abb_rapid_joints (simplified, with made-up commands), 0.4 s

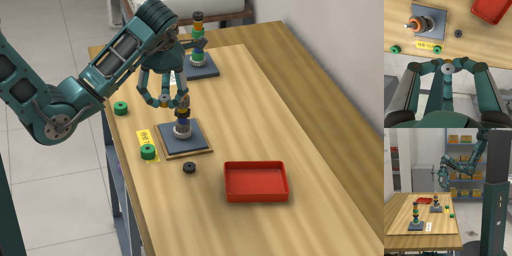R joints -77 18 106 30 -95 140, 124 421 206, 0 0 -100, 60 -80 0, 21, tips 0 -19 153, 17 10 152, -16 9 152. Torso joints 817. Base. Camera 878 -333 962, -52 59 -62, 75 67 0
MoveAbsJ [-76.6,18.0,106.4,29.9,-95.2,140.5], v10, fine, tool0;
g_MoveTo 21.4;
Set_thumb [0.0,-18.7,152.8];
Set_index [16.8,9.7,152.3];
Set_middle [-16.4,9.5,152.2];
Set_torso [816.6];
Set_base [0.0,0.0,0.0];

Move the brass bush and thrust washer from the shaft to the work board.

MoveAbsJ [-73.1,8.8,100.9,31.4,-84.4,130.3], v300, fine, tool0;
g_MoveTo 6.9;
Set_thumb [0.0,-12.0,149.9];
Set_index [9.9,3.8,149.5];
Set_middle [-10.5,5.5,149.3];
